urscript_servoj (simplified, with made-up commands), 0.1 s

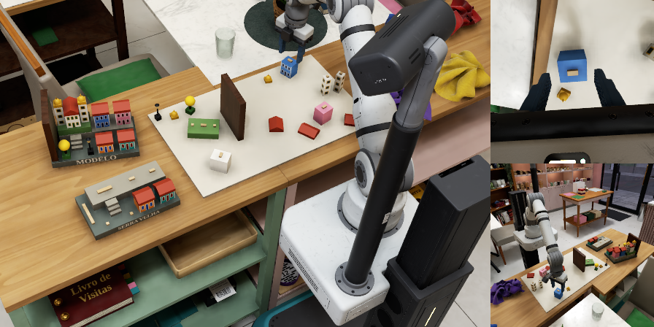R joints 15 49 79 0 51 55, 679 -166 88, 0 1 -100, -94 -34 0, 58. Torso joints 530. Base. Camera -591 812 1437, 54 -36 -76, -50 -86 5
servoj([0.2648, 0.8595, 1.3835, 0.0079, 0.8973, 0.9549])
rq_move(122)
set_torso([0.530])
set_base([0.000, 0.000, 0.0000])

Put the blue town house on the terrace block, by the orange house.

servoj([0.2638, 0.8632, 1.3856, 0.0077, 0.8912, 0.9564])
set_base([0.000, 0.000, -0.0001])
